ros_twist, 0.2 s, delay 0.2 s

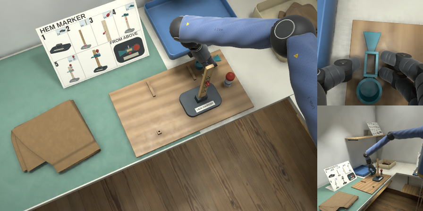R 920 -332 45, 2 -42 -91, -100 -5 0, 30, tips 0 -26 176, 15 26 178, -15 26 178. Base. Camera 255 181 1441, 36 -15 -92, -38 -93 0

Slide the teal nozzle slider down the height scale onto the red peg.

twist: {linear: {x: 0.000, y: 0.000, z: 0.000}, angular: {x: 0.00, y: 0.00, z: 0.00}}
gripper: {position: 0.027}
thumb: {thumb_x: 0.000, thumb_y: 0.021, thumb_z: -0.001}
index: {index_x: 0.000, index_y: -0.024, index_z: -0.005}
middle: {middle_x: 0.000, middle_y: -0.026, middle_z: -0.005}
cmd_vel: {linear: {x: 0.000, y: 0.000}, angular: {z: 0.00}}
